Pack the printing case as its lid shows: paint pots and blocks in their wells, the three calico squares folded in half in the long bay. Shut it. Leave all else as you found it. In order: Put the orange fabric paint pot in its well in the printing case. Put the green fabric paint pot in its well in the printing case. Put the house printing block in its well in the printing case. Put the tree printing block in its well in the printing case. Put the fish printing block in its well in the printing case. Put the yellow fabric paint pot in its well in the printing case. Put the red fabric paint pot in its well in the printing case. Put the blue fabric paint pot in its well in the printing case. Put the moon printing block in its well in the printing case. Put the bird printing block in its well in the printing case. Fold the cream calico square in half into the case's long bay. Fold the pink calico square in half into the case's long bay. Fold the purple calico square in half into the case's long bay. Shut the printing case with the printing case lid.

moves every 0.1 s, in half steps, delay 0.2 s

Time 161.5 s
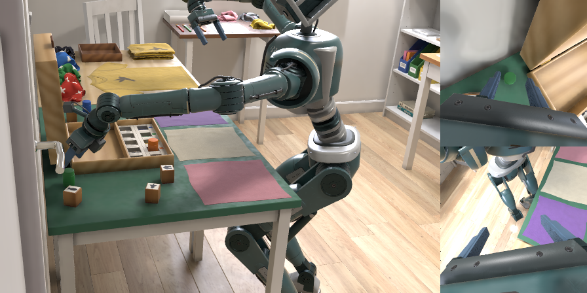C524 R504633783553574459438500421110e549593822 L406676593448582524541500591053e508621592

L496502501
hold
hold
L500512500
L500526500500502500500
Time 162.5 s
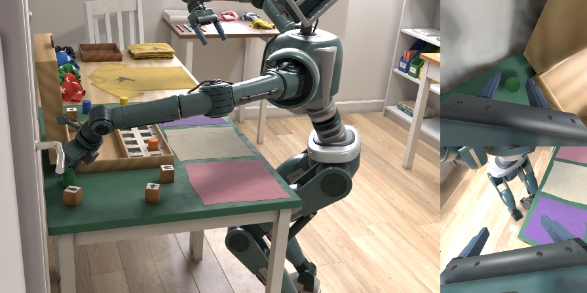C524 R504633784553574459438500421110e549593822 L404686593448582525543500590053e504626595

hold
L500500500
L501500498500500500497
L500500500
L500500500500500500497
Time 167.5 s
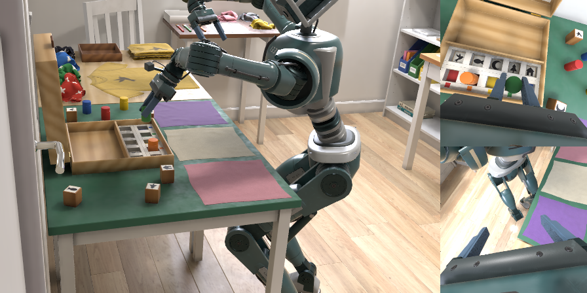C524 R504633784553574459438500421110e549593822 L448673675445582483471500596031e493605615

L500520500
hold
hold
hold
hold
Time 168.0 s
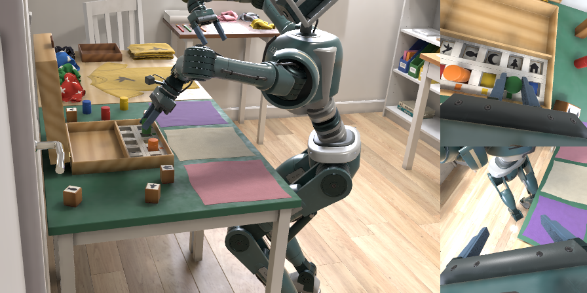C524 R504633784553574459438500421110e549593822 L448681675445582484471499596031e492607616

L500504500
L500510500498498499500
L500518500
L500522500
L498518499
L500512500
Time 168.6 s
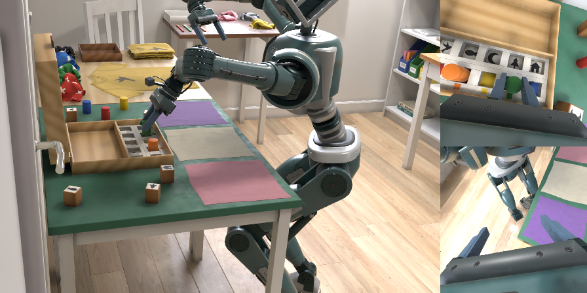C524 R504633784553574459438500421110e549593822 L448683675445582483470500595031e491609617

L500506500
L500502500501500498507
hold
hold
hold
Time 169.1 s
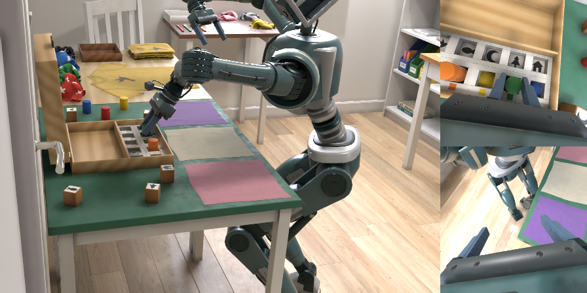C524 R504633784553574459438500421110e549593822 L448686675446582483470500595038e491610617

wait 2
L501490498499502502500
L503474499
L503450499
L503434492500500500503e519466481
L510444472
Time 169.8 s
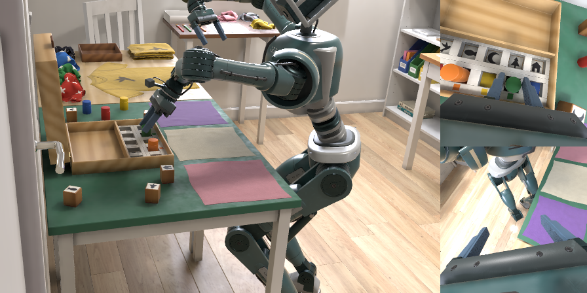C524 R504633784553574459438500421110e549593822 L448680675445582483471500596038e492608615

L518464449501500498500
L522484429
L526496418501500498505
L528502412501502496500
L528502412
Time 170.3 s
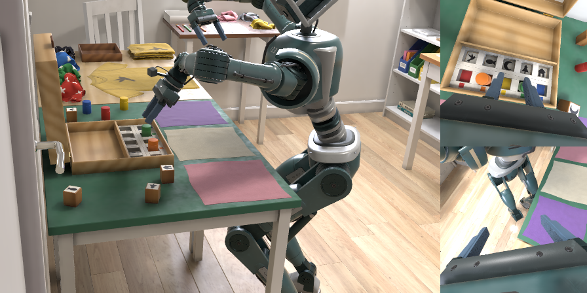C524 R504633784553574459438500421110e549593822 L453671660446583484471500596046e504607599

L527502414499500496500
L528502412499500496505
L527502414
L527502414501500498503
L528502412501500496500
